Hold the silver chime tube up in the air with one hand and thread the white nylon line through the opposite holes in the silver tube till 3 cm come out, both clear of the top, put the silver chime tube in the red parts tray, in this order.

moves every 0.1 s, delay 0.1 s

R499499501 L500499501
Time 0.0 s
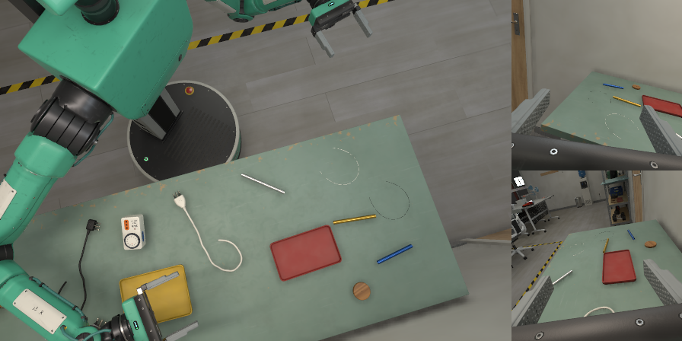C580 R458696210589519541541504409110e329701232 L562695370550507413413502450110e483761453

R500497501 L500497501
R500491501e501492499 L499492502e500492500
R499483502e500483500 L499485502e498484500
R499478502e500478500 L499478502e500479500
R499474502e501478499 L500474501e505477500
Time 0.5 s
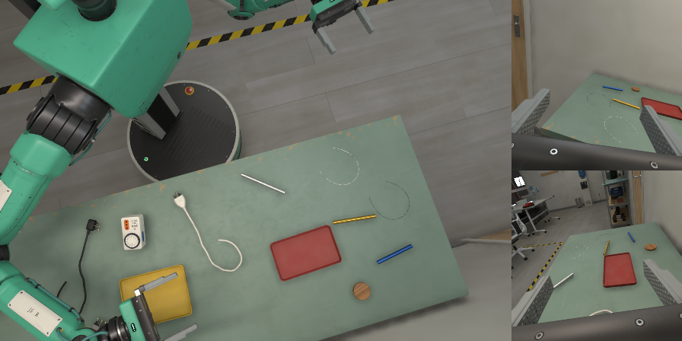C580 R458691210589519541541505409110e329697232 L562690371550507414413502450110e484757453

R500474501e501478498 L500474501e505478500
R500477501e501478499 L500478501e501480499
R499478501e500479499 L499479501e500480499
R499479501e500479500 L499480501e499480500
R499479502e500479500 L499480502e499480500
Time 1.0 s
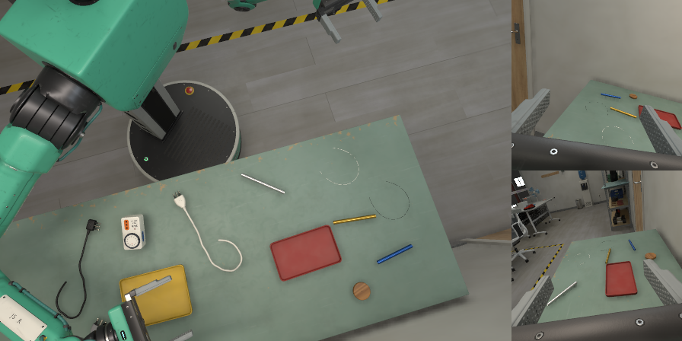C580 R458678210589519541541505409110e329686232 L562677370550507414413502450110e485745453

R500478502e501479499 L500480502e500480500
R500479501e501480499 L500480501e500480500
R500481501e500480500 L500482501e498481500
R499487501e500482501 L499487502e494484499
R499494502e500490500 L499494502e496492499
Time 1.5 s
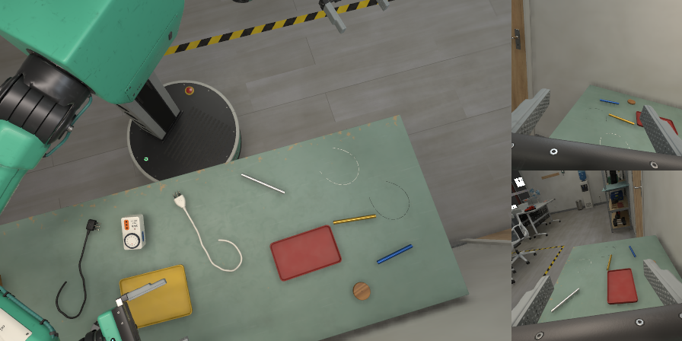C580 R459668210589519541541505409110e330675232 L562667370550507414413502450110e485734453

Le499498500
hold
L500498501
hold
hold
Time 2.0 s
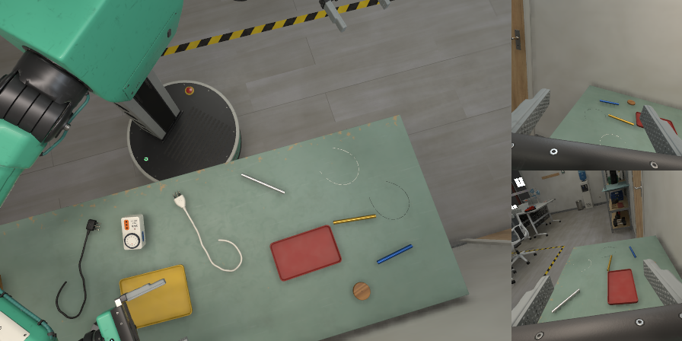C580 R458667210589519541541505409110e329672232 L562666370550507414413502450110e483732453

hold
R502499501501501499500
R505500502502502498500
R508502502502503496500
R511503502503504495500
R514503503505505495500e504512501
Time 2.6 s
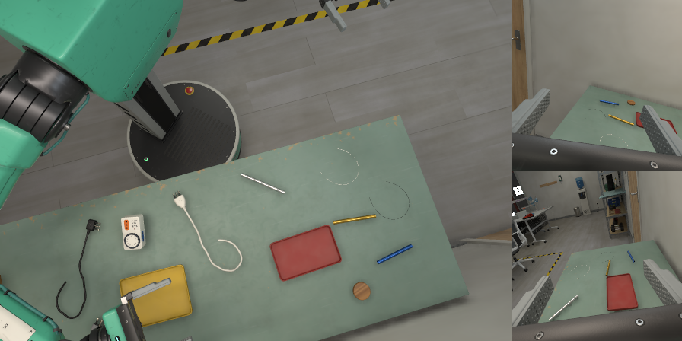C580 R461668211591514538538506408110e330673232 L562666370550507414413502450110e483732453

R516505504506507494500
R518506504506508494500
R520508505507509494500
R523509505508509494500
R525511506510510494500
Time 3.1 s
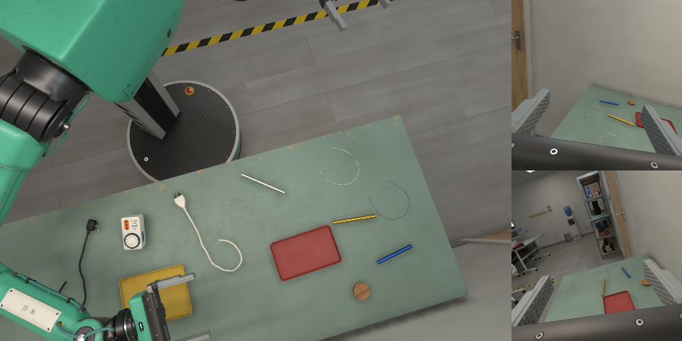C580 R472672212597500526526514404110e333681233 L562666371550507414413502450110e483732453

R526513509510511495500e513519501
R527516511511512496500e515518500
R529519514512511497500e518519499
R530521518512511499500
R530523523512511502500
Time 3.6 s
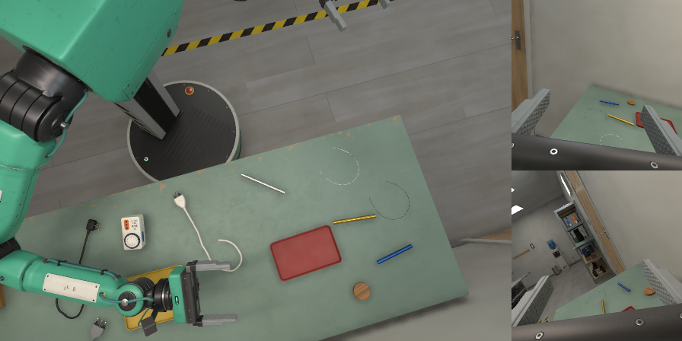C580 R488681218599489505508533406110e341691233 L562666371550507414413502450110e483732453

R529526527512510504500
R527528532511509506500e528518498
R526530538510508508500e530517498
R523532543510507511500e532513496
R519532546508505513500e533510495
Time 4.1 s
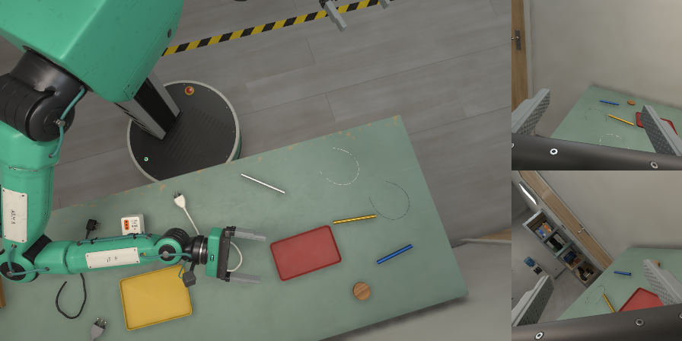C580 R504697235599501485487551415110e355702233 L562666371550507414413502450110e483732453

R514532550506503515500e534508495
R509531552504502516500e535506494
R504530552502501517500e536503494
R498530550500499518500e536501494
R492528548499498518500e534499494
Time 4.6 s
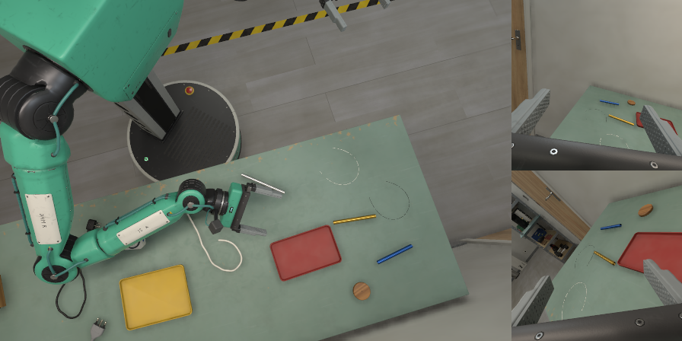C580 R509715263593531481467551420110e374707231 L562666371550507414413502450110e483732453

R487526544497498518500e533498495
R483522540495497518500e533496496
R480521534493496517500e530494496
R478518529493496516500e528494496
R477516523492497515500e526494496
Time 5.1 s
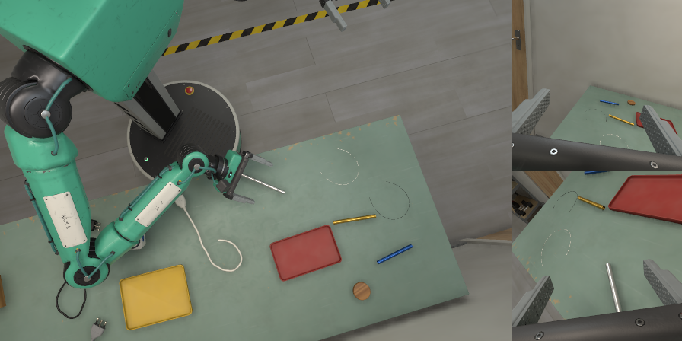C580 R501728285580558481458530415110e391706229 L562666371550507414413502450110e483732453

R478513518492497513500e524493497
R479510513492497512500e520493497
R481507509493497510500e517494498
R484505506494497508500e514494498
R487505504495498507500e511495499
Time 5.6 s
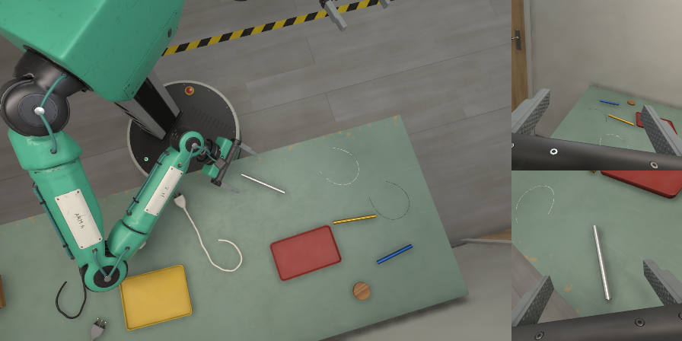C580 R489734292567570476459508409110e403703227 L562666371550507414413502450110e483732453

R489503503496499505500e509497500
R493501502497499503500e506498499
hold
hold
hold
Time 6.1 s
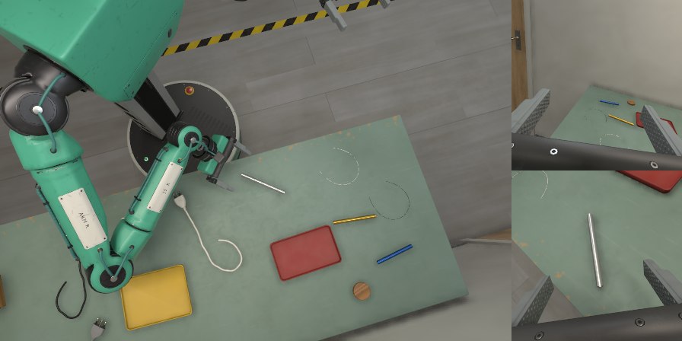C580 R486736293562573473461500408110e407701227 L562666371550507414413502450110e483732453

hold
hold
R498498501
hold
R499499500
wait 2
R503501501500500500460 L500503495503500498460
R509503501500500500460 L501508490506501496460
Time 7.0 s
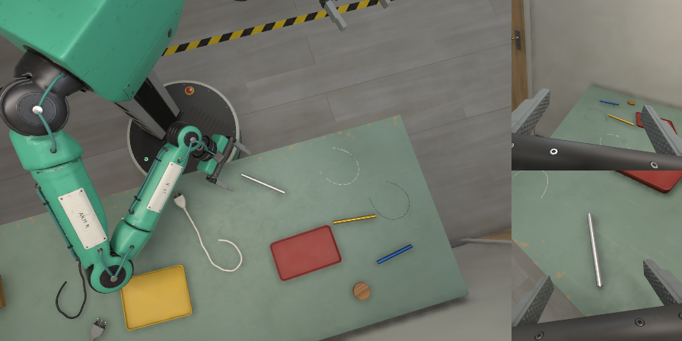C580 R486735293562573473461500408110e407701227 L562666371550507413413502450110e483732453

R515506502500500500460 L503513485510501494460
R516508502 L504517481513502491460
R507510502500500499460 L503519478515503490460
R495511500500500499460 L503520478516503490473
R487507498500500500474 L503520478516504491500
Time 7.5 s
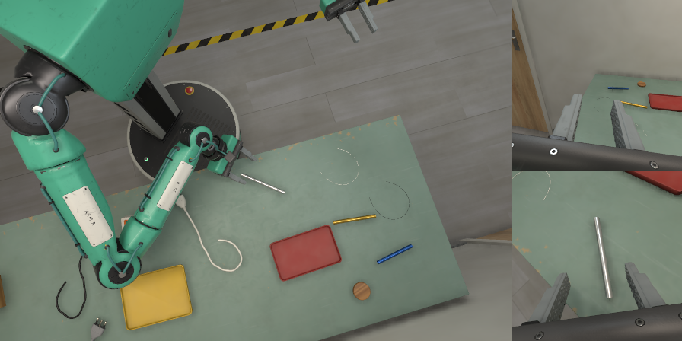C580 R492739294562573473460500408060e410703229 L564674362549518415413523455029e488729454

R485501498 L503519479515504491500
R487498499 L503519480515505490500
R491497499 L503519480515506490500
R495498499 L503519481516506491500
L503518481515506492500e518491492
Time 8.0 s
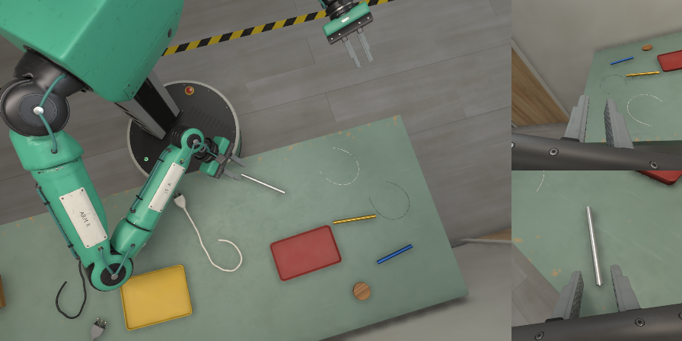C580 R486741293562573473460500408034e405703228 L567685350546534418417550474020e498724455

L503518482515507492500e518492491
L502517483515508491500
L502517484515508491500
L502517484514508492500
L502517484514509493500
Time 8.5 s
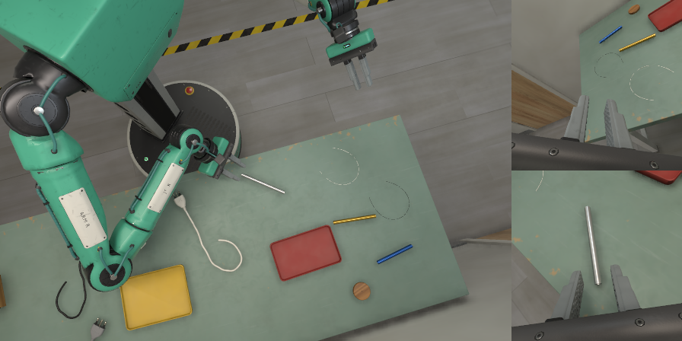C580 R486741293562573473460500408034e405703228 L569696340543549424426567501020e508719451

L502516485514510493500
L501516486514510493500
L501515486514510493500
L501515487514511493500
L501515487514511493500
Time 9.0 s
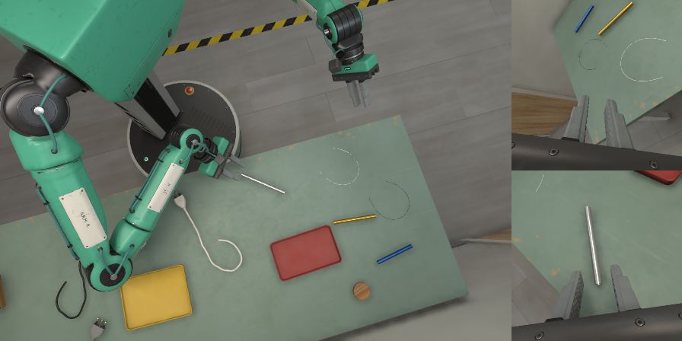C580 R486741293562573473460500408034e405703228 L570706331538563433439572533020e517713445

L501514488513511494500
L501514489513512495500
L501514490513513495500e511492484
L500513490512513495500
L500514490512513495500
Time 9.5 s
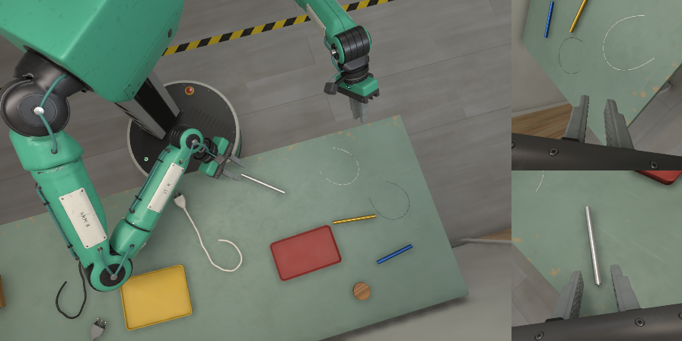C580 R486741293562573473460500408034e405703228 L572714325532576443458565563020e525708438

L500513491512513496500
L500512492512514496500
L500512493512514496500
L500512493512514497500
L500512493511515498500
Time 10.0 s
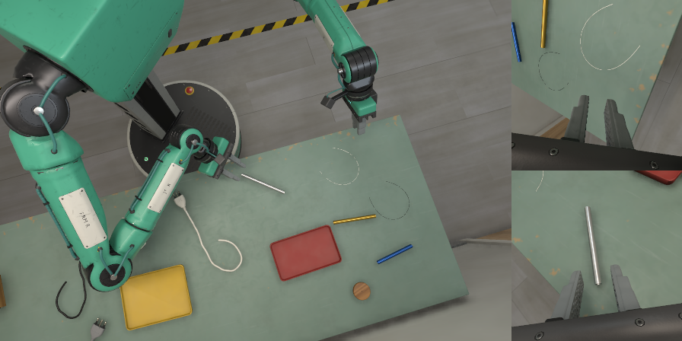C580 R486741293562573473460500408034e405703228 L572722320526585455482550585020e530702430

L499512494511515498500
L499511495511515498500
L499510496510515499500
L500510496510515499500
L499510496510516499500e504495481
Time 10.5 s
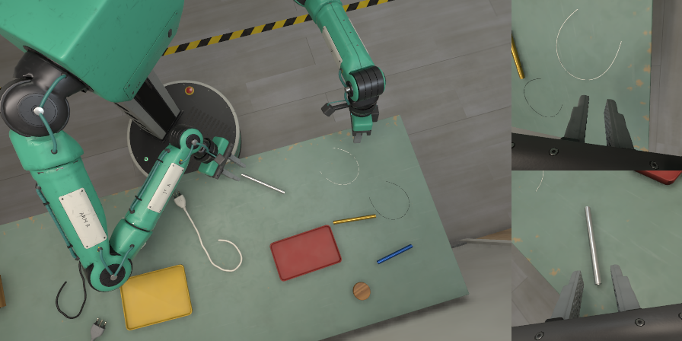C580 R486741293562573473460500408034e405703228 L573729316518593468510531595020e535697421

L499510497509516500500
L498510498509516501500
L498509498509516501500
L499508499509516501500
L498509500509517501500
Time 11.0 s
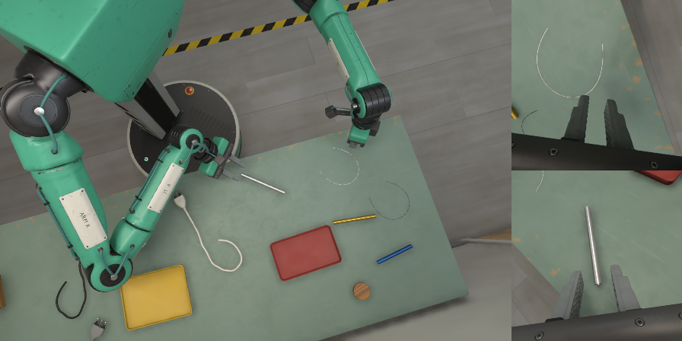C580 R486741293562573473460500408034e405703228 L573735314510598482539513591020e537693413

L499508501508517502500
L498508500507516503500
L498506501507514503500
L498505501506511502500
L499503501504508501500
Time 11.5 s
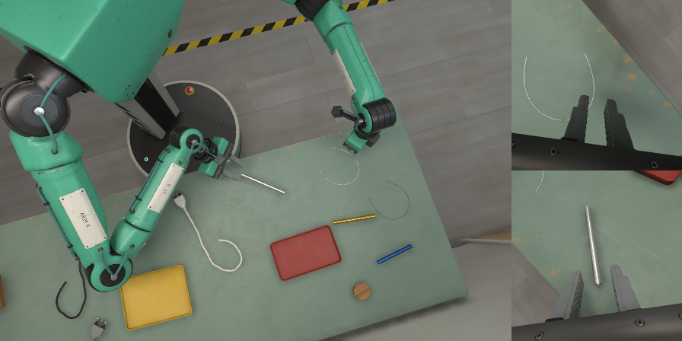C580 R486741293562573473460500408034e405703228 L572741314502600496564502577020e538689404

L499501502502506501500
L499500502501503501500
hold
hold
L499499500
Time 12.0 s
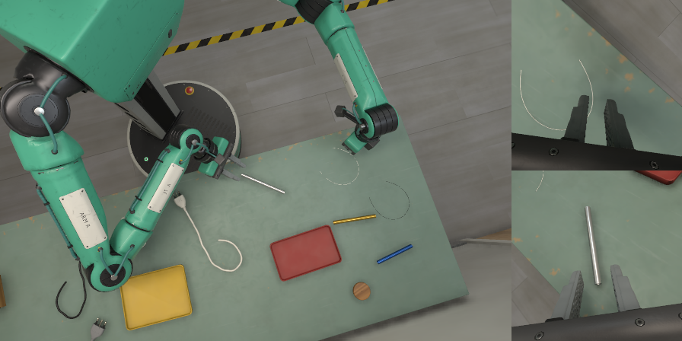C580 R486741293562573473460500408034e405703228 L572742315500600500571500570020e539688402

hold
L498498501
hold
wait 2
L502503498
L505507495
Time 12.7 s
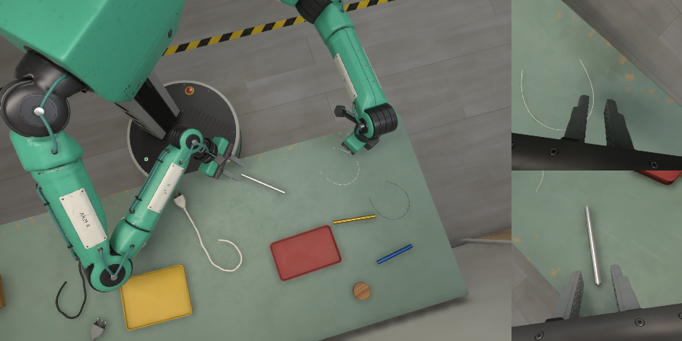C580 R486741293562573473460500408034e405703228 L572742315500600500571500571020e539688402

L507512492
L509516491500501500500
L508516491
L506514494
L503511497499501499500
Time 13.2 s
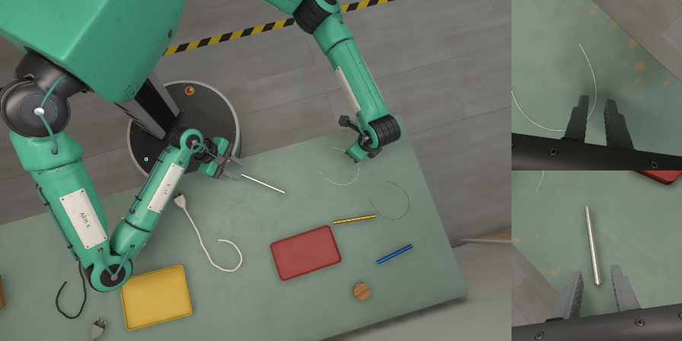C580 R486741293562573473460500408034e405703228 L577749310499600501572500570020e537688395

L501507499
L500503500
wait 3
L499499501
hold
hold
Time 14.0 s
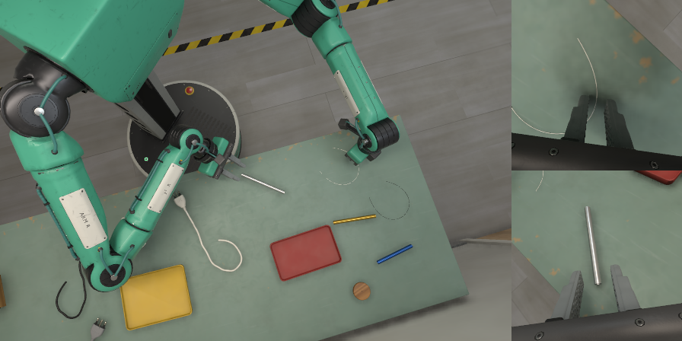C580 R486741293562573473460500408034e405703228 L577753309500600500572500569020e536689393

hold
L499500502
L499502502
L499503501
L499503500
L499503501
L499504501
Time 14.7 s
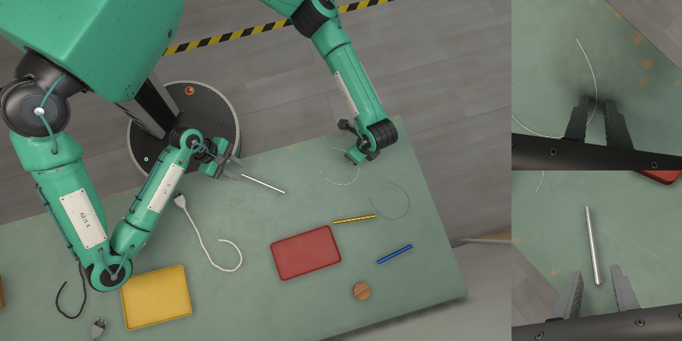C580 R486741293562573473460500408034e405703228 L577754309500600500572500569020e536690393

L499499501
hold
L500499501
hold
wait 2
L500500501500500500489
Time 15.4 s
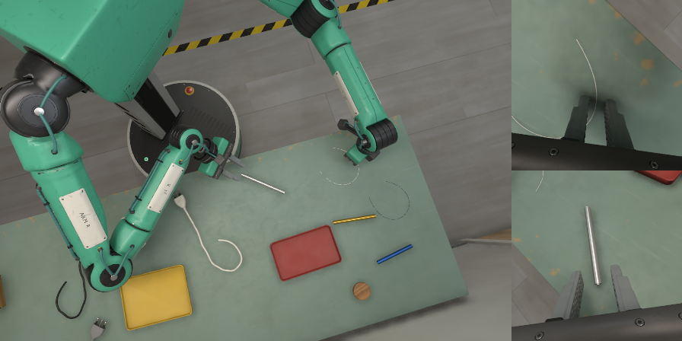C580 R486741293562573473460500408034e405703228 L577754309500600500572500569020e536690393

hold
hold
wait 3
L498500500500500500497
hold
hold
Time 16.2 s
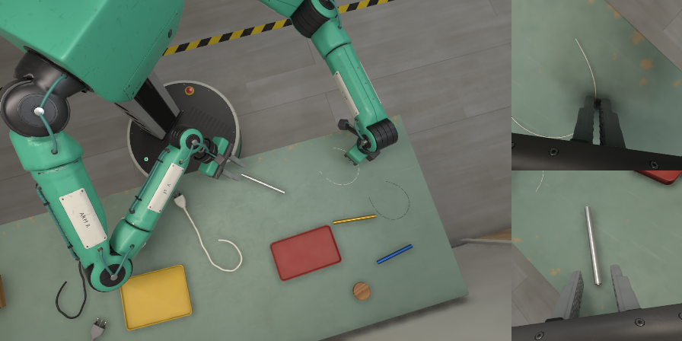C580 R486741293562573473460500408034e405703228 L578754309500600500572500569001e536690393

L499500501
hold
L499500501500500500496
hold
hold
L499500501500500500509
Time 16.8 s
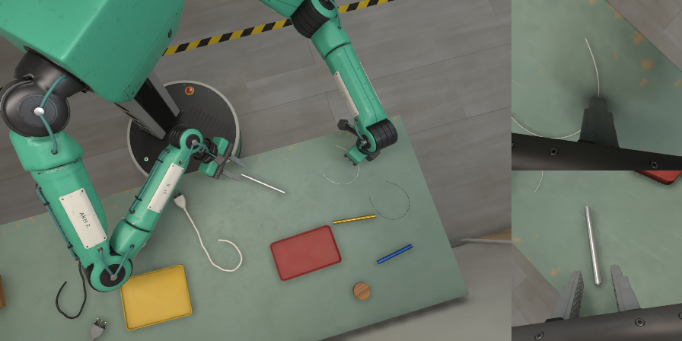C580 R486741293562573473460500408034e405703228 L577754309500600501572499569000e536690393

hold
hold
hold
hold
hold
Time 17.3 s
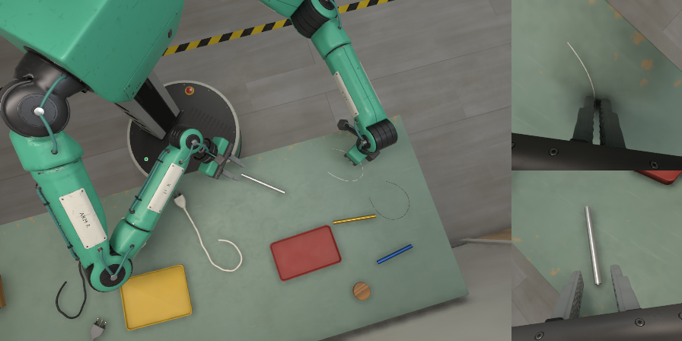C580 R486741293562573473460500408034e405703228 L577754309500600501572499569008e536690393

L499500501499500500497
hold
hold
hold
hold
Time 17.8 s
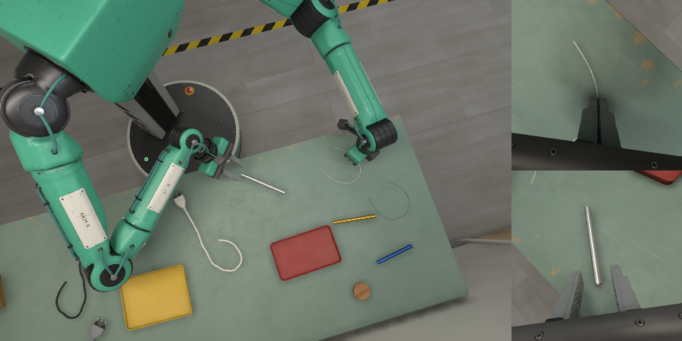C580 R486741293562573473460500408034e405703228 L577754309500600500572500569001e536690393

hold
hold
hold
hold
hold
